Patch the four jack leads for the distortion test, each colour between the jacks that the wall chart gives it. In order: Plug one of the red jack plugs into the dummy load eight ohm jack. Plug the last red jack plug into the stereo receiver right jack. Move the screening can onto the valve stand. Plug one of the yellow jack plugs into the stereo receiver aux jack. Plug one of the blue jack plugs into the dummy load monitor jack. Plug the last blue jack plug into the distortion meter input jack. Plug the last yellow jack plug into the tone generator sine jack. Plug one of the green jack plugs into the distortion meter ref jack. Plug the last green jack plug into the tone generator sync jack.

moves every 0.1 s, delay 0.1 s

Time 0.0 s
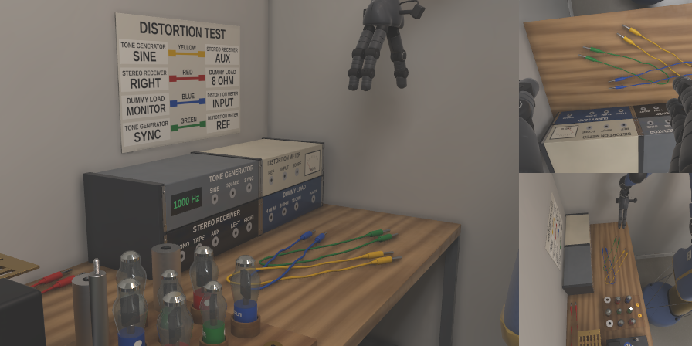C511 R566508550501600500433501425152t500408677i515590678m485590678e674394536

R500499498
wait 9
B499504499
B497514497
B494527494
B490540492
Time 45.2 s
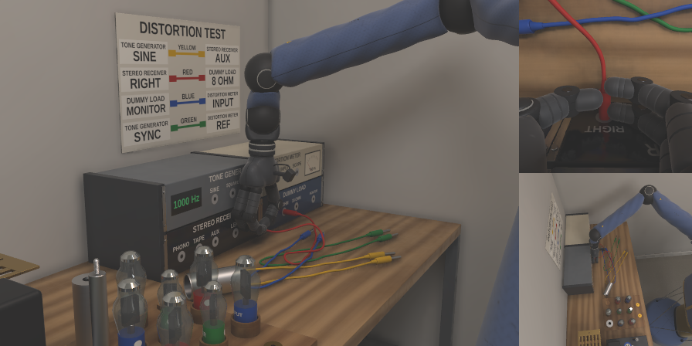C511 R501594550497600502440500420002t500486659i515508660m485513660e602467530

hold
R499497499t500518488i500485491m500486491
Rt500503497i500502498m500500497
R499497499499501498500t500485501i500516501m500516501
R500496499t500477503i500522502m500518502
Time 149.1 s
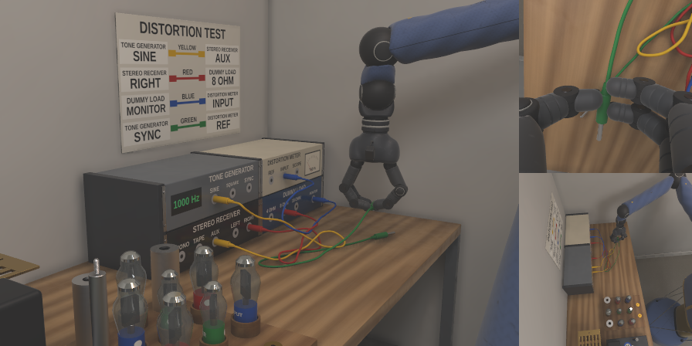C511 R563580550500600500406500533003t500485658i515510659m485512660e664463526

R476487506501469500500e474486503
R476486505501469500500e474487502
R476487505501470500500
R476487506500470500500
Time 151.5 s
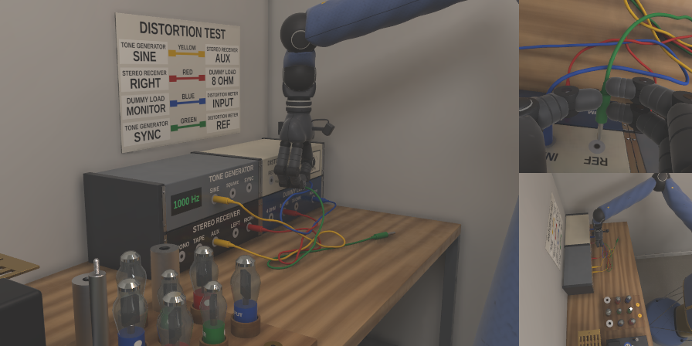C511 R523571565500600499452499412003t500485658i515509660m485512660e619448527

R495497502
R495498501
R496498501
R496497501
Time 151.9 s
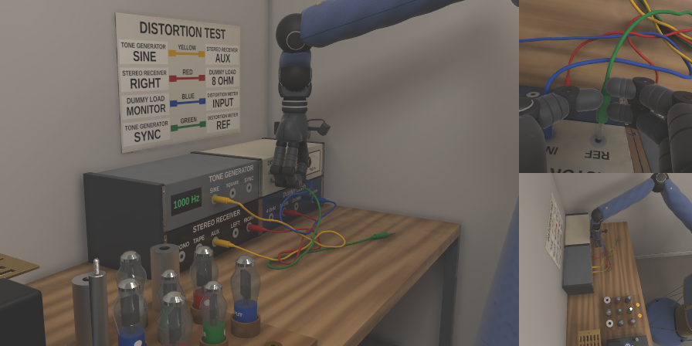C511 R521571567500600499452499412002t500486658i515510660m485512660e617449527

R496496501
R496495500
R497496500
R499498499
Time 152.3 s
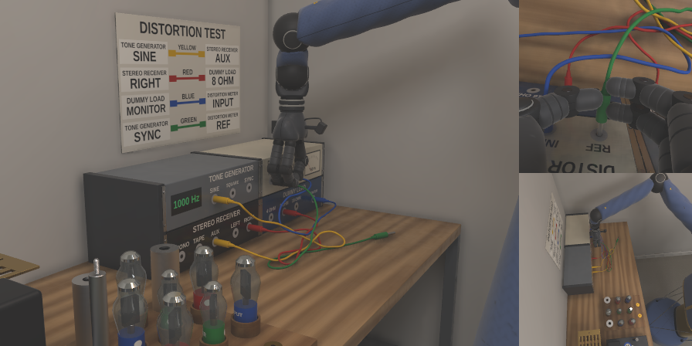C511 R519571568500600499452499412002t500485659i515510660m485511660e615448527

R500499499m500486493
hold
hold
R497497500t500518488i500485491m500484491
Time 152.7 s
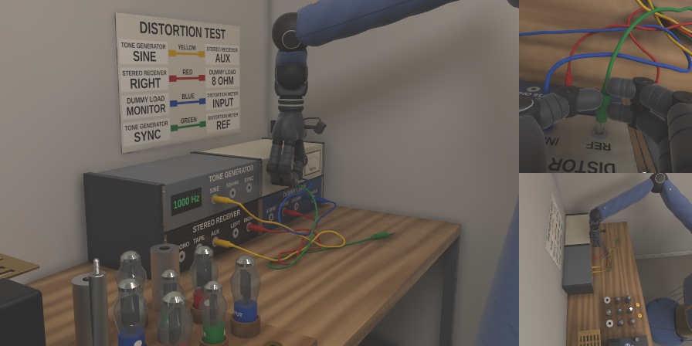C511 R519571568500600499452499412002t500485659i515510660m485511660e615448527

R494496502t500521485i500483489m500482489
R492496503501499500500t500522485m500481489
R491497503i500482489
R490497504501500502500
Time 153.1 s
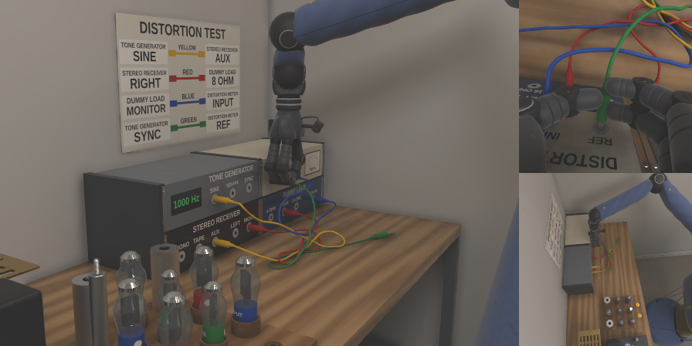C511 R517570569500600500452500412002t500485659i515509660m485511660e613448527

R489498505501500503500
R488498506502499502500
R487498506502499502500e491510503
R488498505e494512504
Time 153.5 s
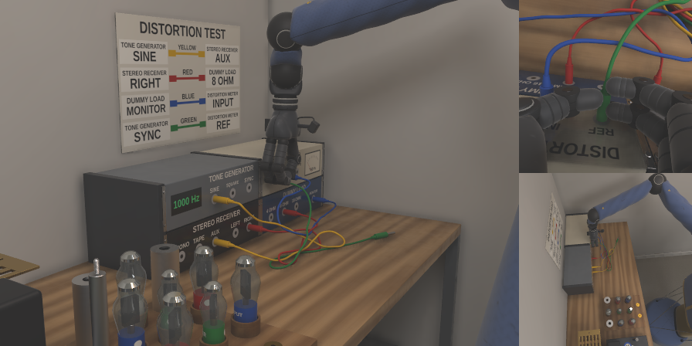C511 R515570571498600501452500412002t500486659i515510660m485511661e611449527

R490498505e495510503
R494498502e498507502
R498498500500499500500
R499498499
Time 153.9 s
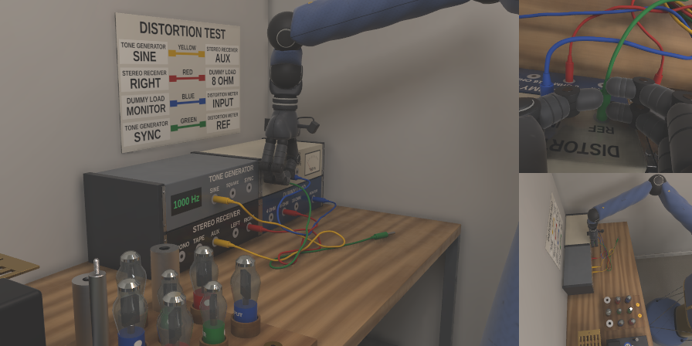C511 R514570571497600502452500412002t500486659i515510660m485511661e612453528

hold
hold
R497498498500499499500t500520486i500484490m500483489
R498498498t500509493i500495495m500494494
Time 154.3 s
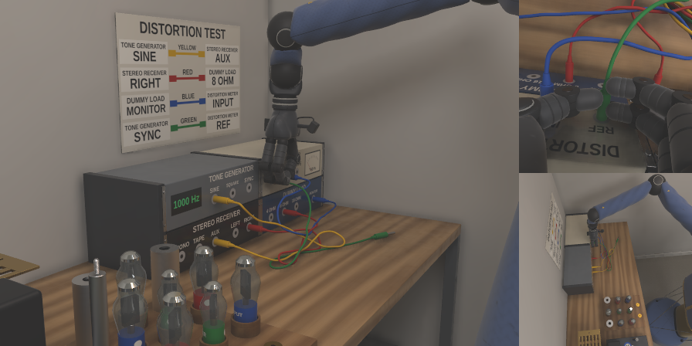C511 R514570571497600501452500412002t500486659i515510660m485511661e613452528

Rt500495499i500508499m500506498
R499497498t500490501i500512500m500511499
R501492497500500500500t500489502i500513501m500511501
R505487496499501500500t500493500i500508501m500507501
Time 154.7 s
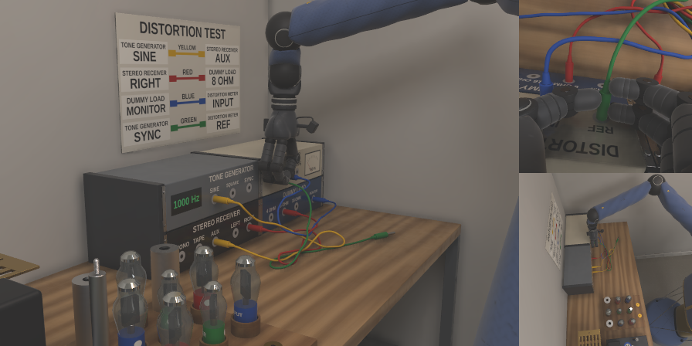C511 R514570571498600501453500412011t500482658i515515659m485516659e612452528

R512482494500506500500t500498499i500503500
R519481493500513500500t500501499
R526485494500522500500i500499500
R531492494499529499500e526504502
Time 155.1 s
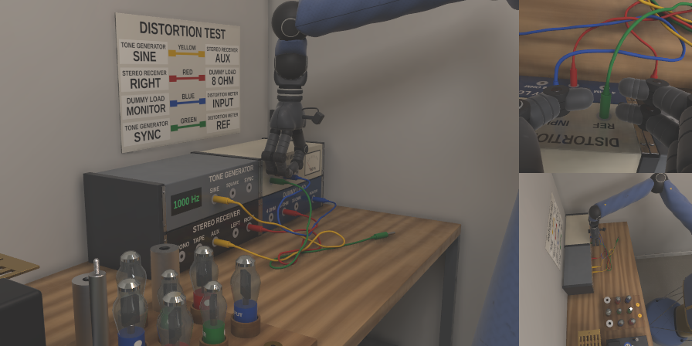C511 R519564569498600501444500417024t500476659i515523660m485522660e619450528

R533498495499532499500e528506502
R533501495499533500500e529511503
R532504495499534500500e530514503
R533506495499534499500e529514502
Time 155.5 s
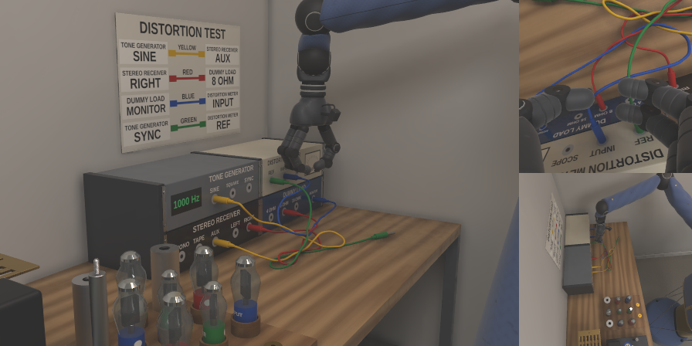C511 R533562567499600501413499451023t500476659i515522660m485522660e633452528

R533508495500534499500e529515501
R533509495500534500500e528508498
R533511495499533500500e527502496
R533511494499533500500e527507497
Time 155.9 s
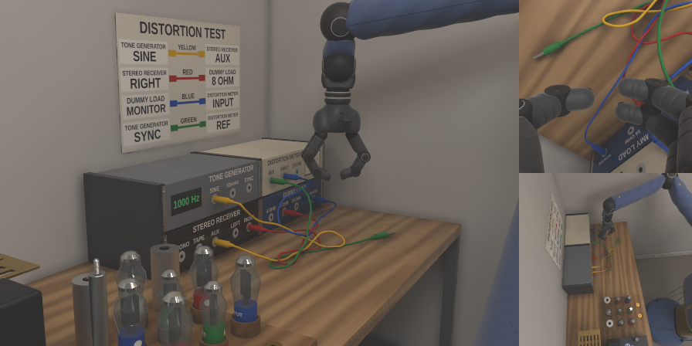C511 R548567566500600501400500501023t500476659i515522660m485522660e647456528

R533513495499534500500e529515498
R533514495500534500500
R532514496500533500500
R530513495499531500500
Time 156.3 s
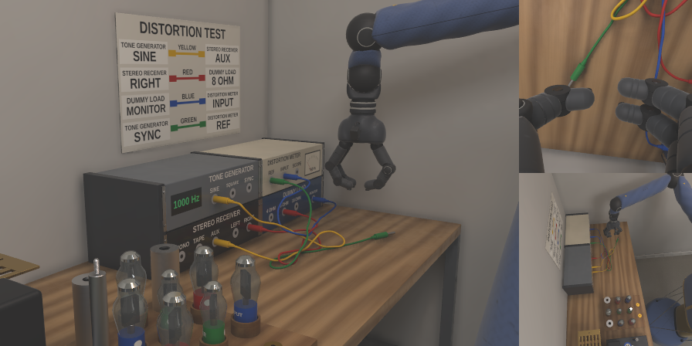C511 R560572564500600500410500544023t500476659i515522660m485522660e660461526

R525511496499526500500
R520508496500521500500e516511497
R514505497500515500500e511505497
R509502497500509500500
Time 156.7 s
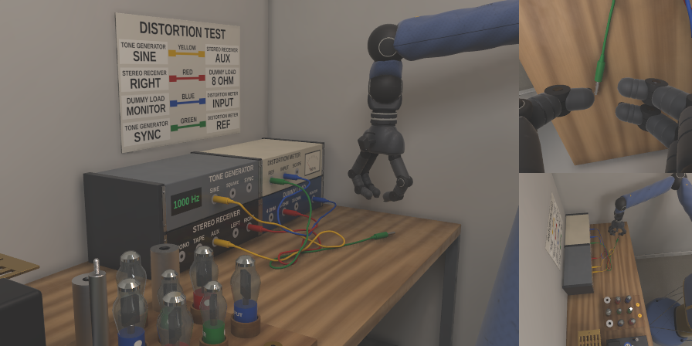C511 R573578563500600500440500580023t500476659i515522660m485522660e671468524

R504500498500504500500
hold
hold
R500499498
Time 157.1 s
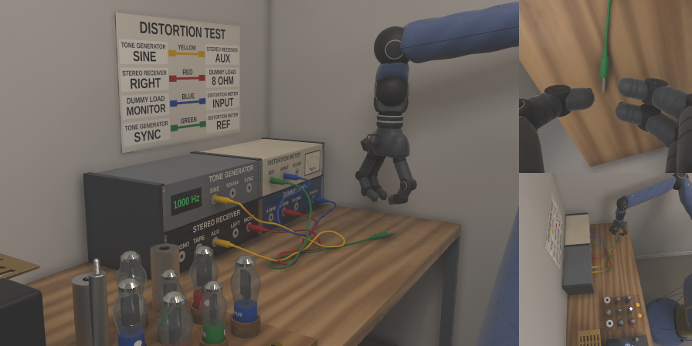C511 R576579562499600500447500585023t500476659i515522660m485522660e673468524

hold
hold
R498504497
R495511495
R492521494
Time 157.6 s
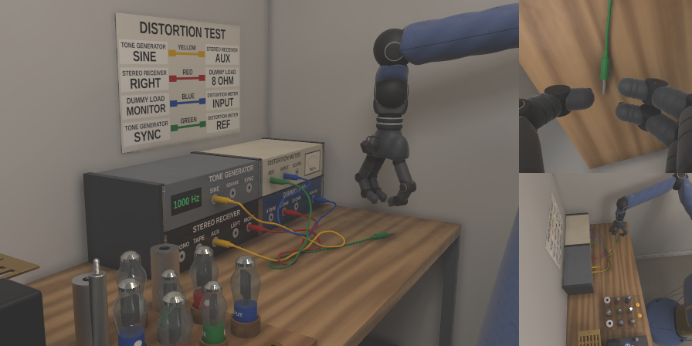C511 R575580562499600500447500585023t500476659i515522660m485522660e673469524

R490527493
R491529492
R493527493501500500500e489508505
R496522495
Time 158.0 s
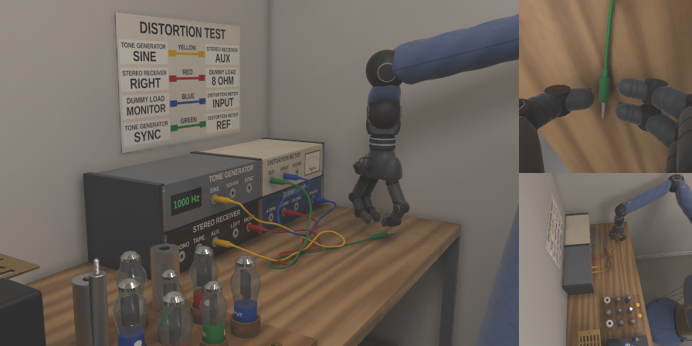C511 R571593559500600499447501585023t500476659i515522660m485522660e668472526

R498516497
R500512499
R500509499
R500505498
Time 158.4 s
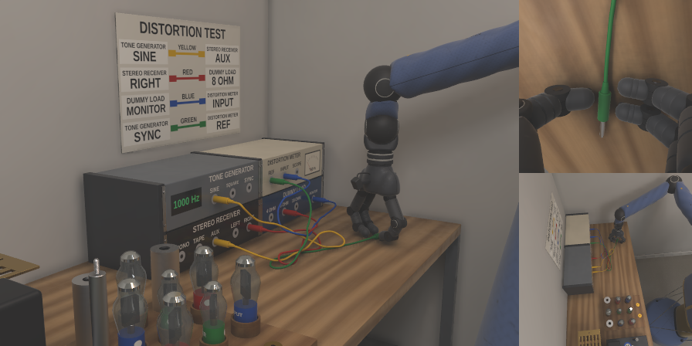C511 R571601559500600500447500585023t500476659i515522660m485522660e666475527

hold
hold
Rt500504501i500496501m500496501
hold
Ri500496501m500496501
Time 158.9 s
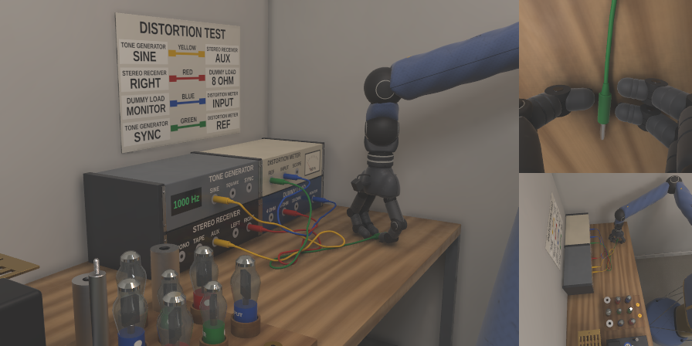C511 R571601559500600500447500585021t500477658i515521660m485522660e666475527

Rt500503500i500495500m500495500
Rt500503500i500495500m500495500
Ri500495500m500495500
Rt500503501i500496501m500496501
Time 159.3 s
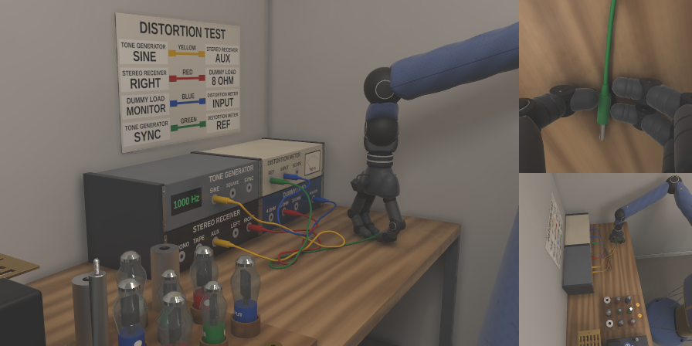C511 R571601559500600500447500585011t500482658i515515660m485516660e666475527

Rt500498501i500496501m500501501
Ri500495500m500501500
Rt500505498i500496498m500495498
Rt500511495i500493496m500491496
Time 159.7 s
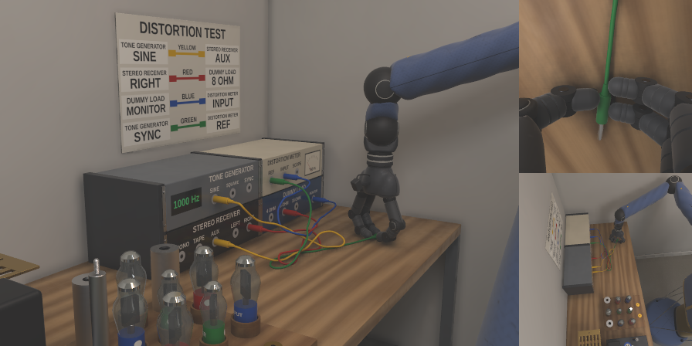C511 R570601559500600500447500585008t500482658i515511660m485514660e666475527

Rt500516492i500490494m500487494
R501498499t500513493m500489495
R501492499500498500500t500510495i500492496m500491496
R500484498500495500500t500508496i500494497m500492497
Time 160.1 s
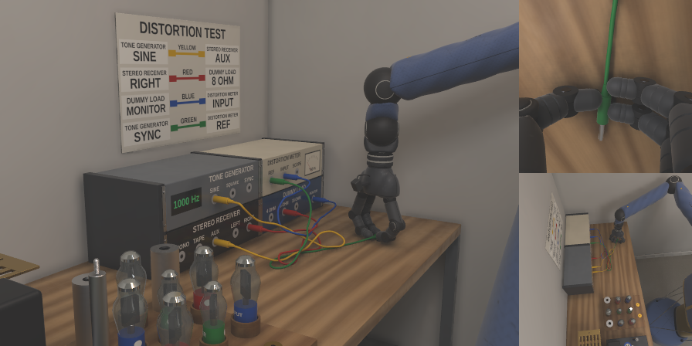C511 R571601559500600500447500585004t500485657i515511659m485513659e666475527

R499478497500493500500t500506497i500495498m500494498e499492499
R497475496500490499500t500504499i500497499m500495499e498489499
R494474495500486500500t500503499i500498499m500496499e496489499
R490473492500481500500e495487499
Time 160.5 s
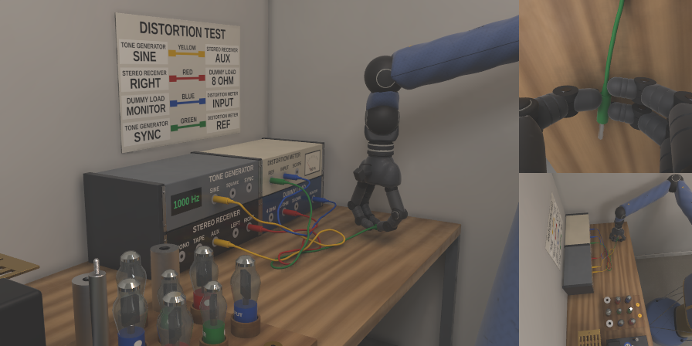C511 R570594558500600500438500579005t500484658i515511660m485513661e667472527

R486471489500476499500i500497499
R482471487500473499500
R480474485500471500500
R478477484500470500500
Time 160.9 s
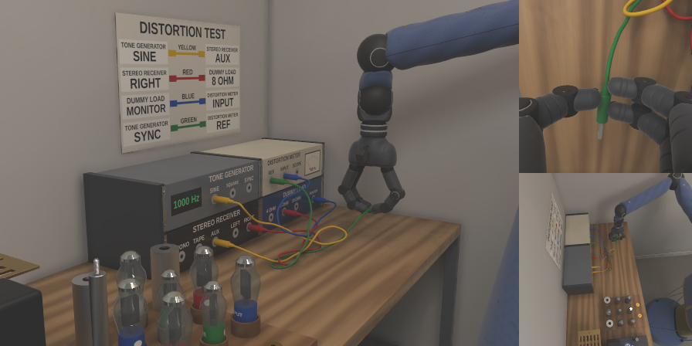C511 R564582555500600500415500553006t500484659i515511661m485513661e664465526

R477479484500469499500e480485502
R477481484500469499500e478483501
R475482485500470500500e478485501
R474484486499470500500e477487501
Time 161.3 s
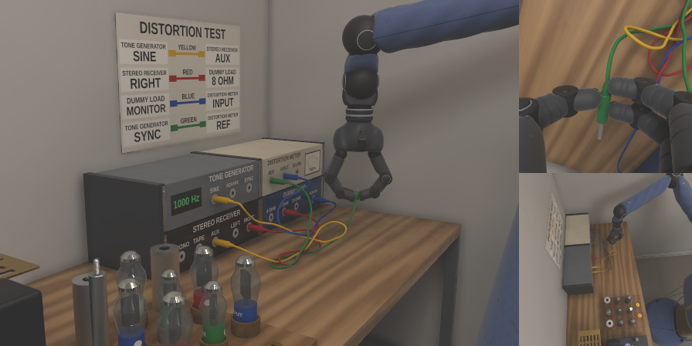C511 R554574548500600500400500509006t500484659i515511661m485513661e656458527

R473486487499470500500e475488501
R471489487500469500500e473489501
R469490488500469500500e470489501
R467493490500470500500e467491501
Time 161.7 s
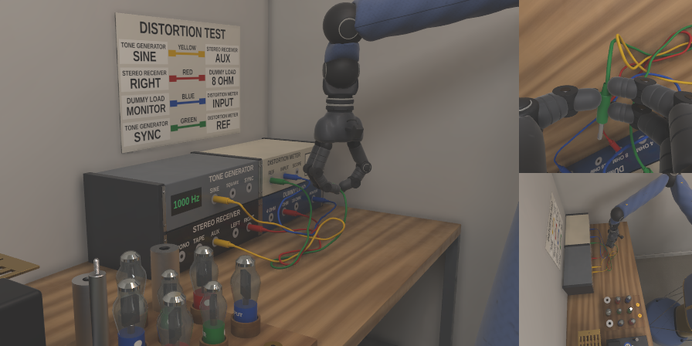C511 R544568544500600500405500469006t500484659i515511661m485513661e645452527

R465495491500470500500e465492500
R464498493500470500500e464494500
R465500495500472500500e464496500
R468503499500479501500e467499500
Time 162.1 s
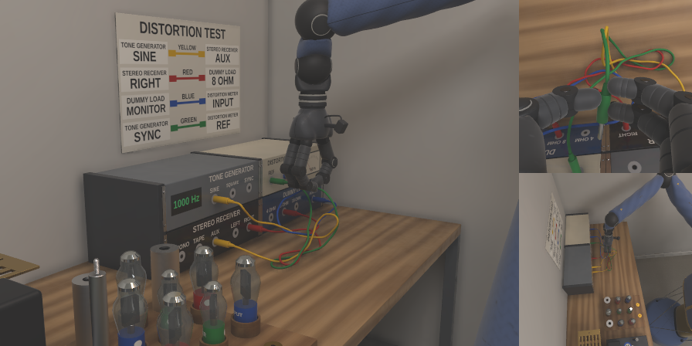C511 R527566540501600500433500426006t500484659i515511661m485513661e629447527

R473506502500487501500
R480507505501494501500
R486507505501498501500
R492504503
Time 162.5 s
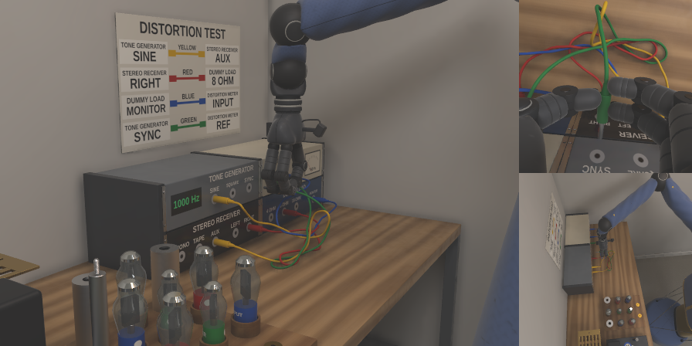C511 R515569541500600500451500413006t500484659i515511661m485513661e617447526

R497500501
hold
hold
R500499498
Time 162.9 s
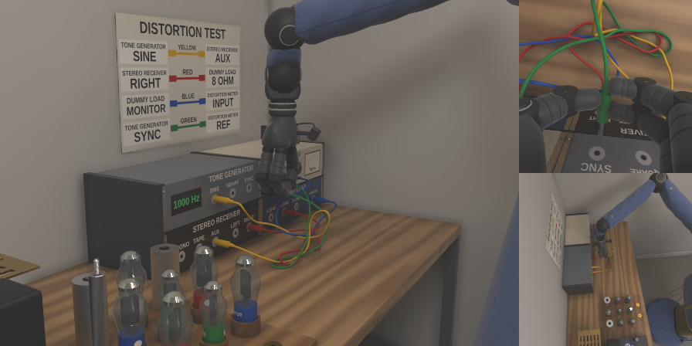C511 R513571543500600500452500413006t500484659i515511661m485513661e615448527

hold
R497498501
R491498505500501499500
R489498505
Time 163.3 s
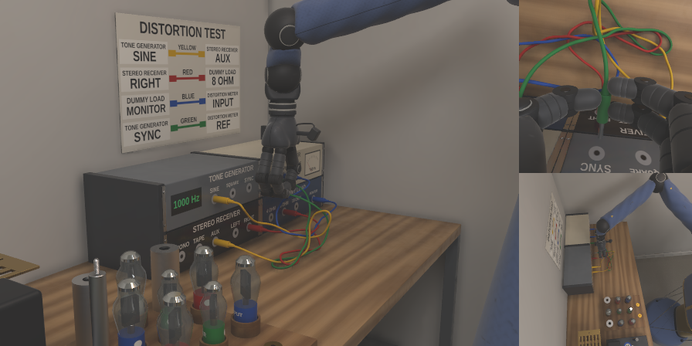C511 R513571543500600500452500413006t500484659i515511661m485513661e614448527

R490498504
R494498503
R496498502
R496498501
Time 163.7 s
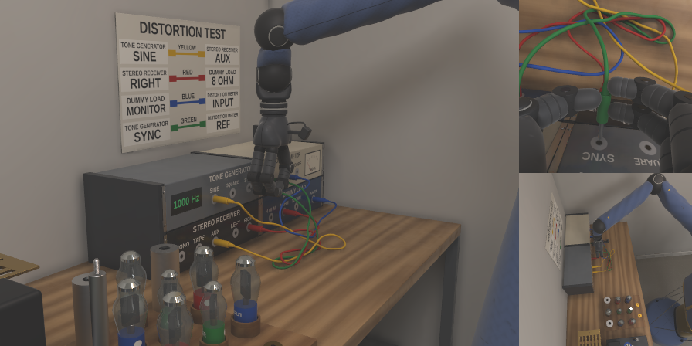C511 R509571546501600500451500413006t500484659i515511661m485513661e609448526

R495497501
R495497501
R496496500
R498496500
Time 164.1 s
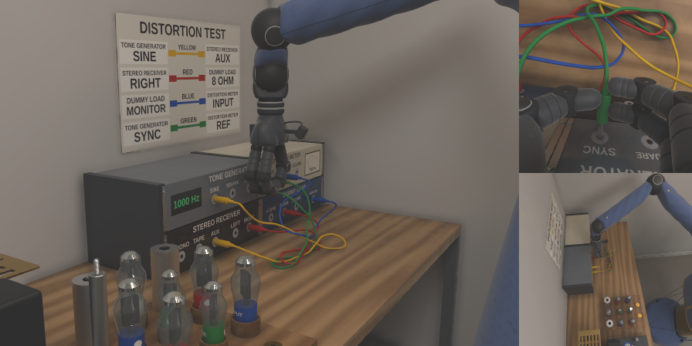C511 R507571547501600500451500413006t500484659i515511661m485513661e607448526

R499498500
R499499499
hold
hold
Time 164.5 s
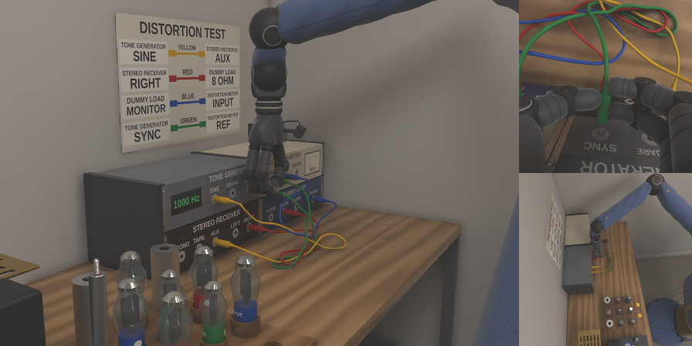C511 R506570547501600500451500413006t500484659i515511661m485513661e607448526

hold
R497498500
R494498502e492499498
R492498503e490500498
R491498504501500500500m500496498
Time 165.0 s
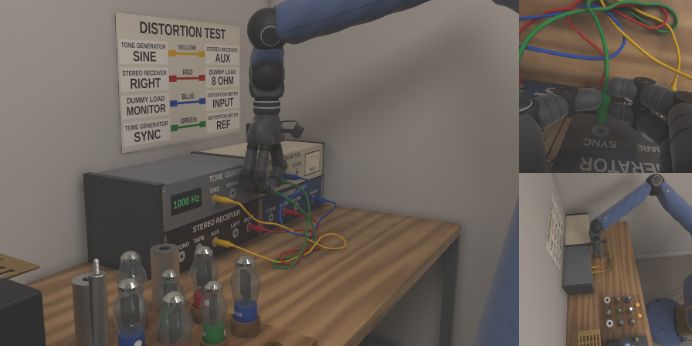C511 R504570548500600500451500413004t500485659i515511660m485512661e605448526

R491499504501500501500t500504498i500497498
R491499505502500503500
R488498507
R487499507t500505497i500495498m500495497
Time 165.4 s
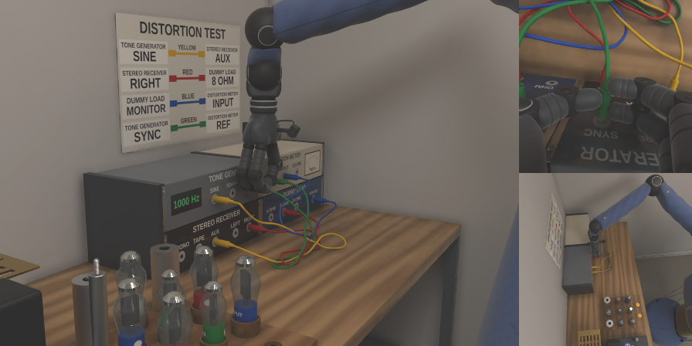C511 R502570550499600501451500413004t500485658i515511660m485512660e604448525

R488500506501500501500
R493499503
R498499501t500506497i500494498m500494497
R502499499500500500500
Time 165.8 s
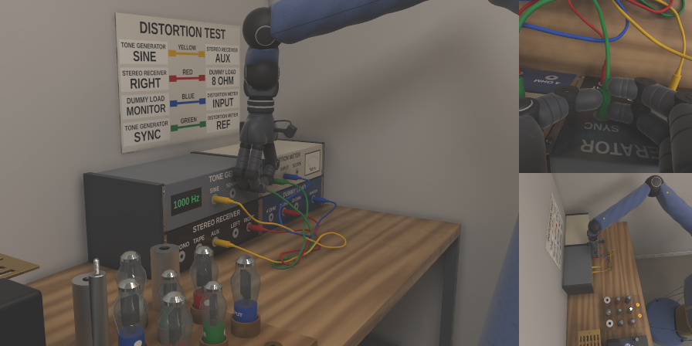C511 R500570551498600502451501413004t500485658i515511659m485512660e602449525

R502499498t500507496i500493498
hold
Rt500508495i500493497m500493496
hold
R501500498500500500500t500507496i500494497m500494497
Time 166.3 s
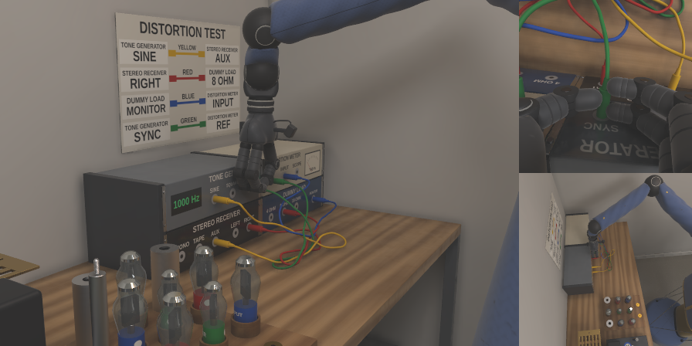C511 R500570551498600502451500413004t500485659i515511660m485512660e603448526

R500500498t500502499i500498499m500498499
R500499499499500499500t500499500i500501500m500501500
Rt500498500i500502500m500502500
R500499498t500496500i500504500m500504500
R502493497t500495500i500505500m500505500
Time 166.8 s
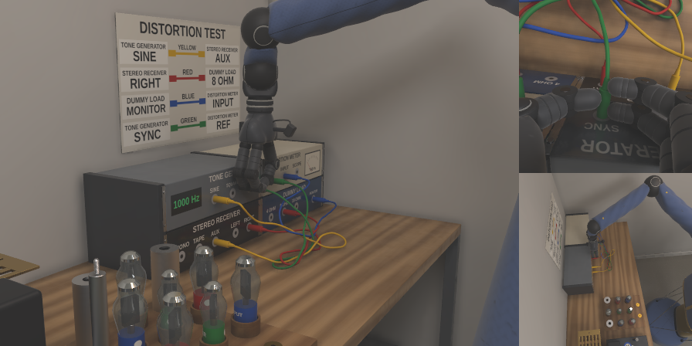C511 R500570551499600500451500413007t500483659i515512659m485513660e602448525

R506485495t500488501i500514501m500513500
R513477491t500489501i500514500m500513500e513488498
R520472486500501500500i500511500
R529469480500501499500t500497500
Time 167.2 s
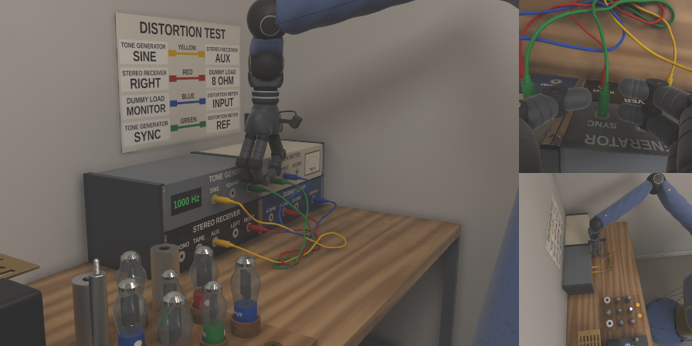C511 R504563548499600501451500413030t500472659i515525660m485525660e606445525

R536470477500502499500t500499499
R539470475t500500499e539488497
R540471474499502499500e538488495
R535474476e534491495
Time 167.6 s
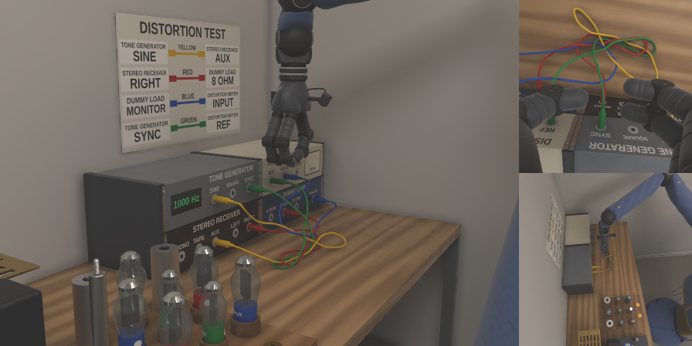C511 R520551539499600501449501414035t500470658i515528660m485528660e623439523

R529479480499501498500e527494496
R521484486499501498500e517489494
R513489490e509484492
R506494494e503489494
